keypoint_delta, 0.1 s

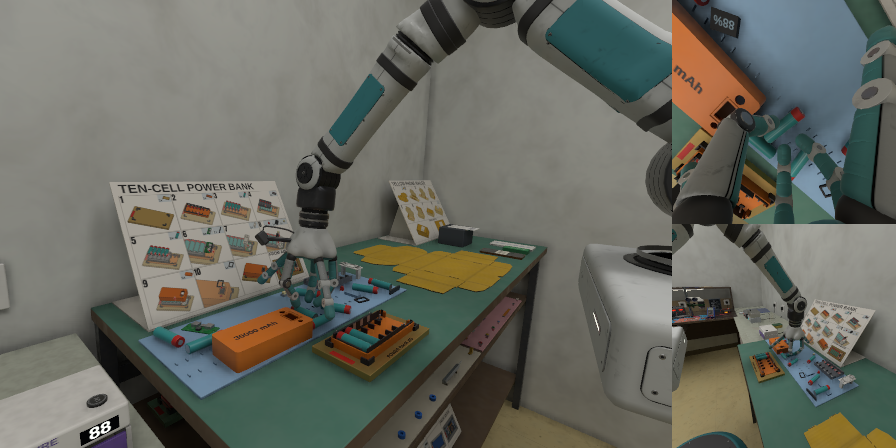R -53 262 637, -7 99 -8, 73 11 68, 29, tips 0 -22 147, 113 -37 129, 14 19 147, -13 19 147, -112 -37 129. Base. Camera 305, 1 16 99, 100 -3 0

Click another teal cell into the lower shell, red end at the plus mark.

R500503500503500503496500497t500500500i500501500m500500500r500499500l500500501 B500500500
